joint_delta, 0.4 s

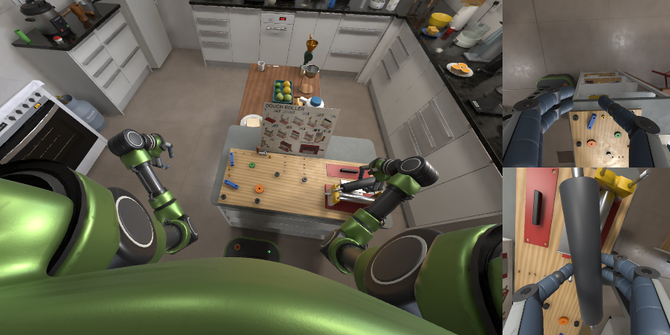R joints 39 8 113 32 -98 131, 455 -454 1130, -4 -2 -100, -93 -36 5, 35, tips 0 -25 144, 12 27 146, -12 27 146. L joints 39 4 123 28 -96 144, 433 439 1162, 0 0 -100, 99 -14 0, 35, tips 0 26 145, 12 -26 146, -12 -26 146. Torso joints 839. Base. Head 8 62. Camera 98 8 1825, 46 6 -88, 13 -99 0

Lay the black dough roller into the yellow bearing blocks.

R547471507447596603485t500532486i500471490m500471490 L500500500500500500501t500500500i500500500m500500500 B500500500
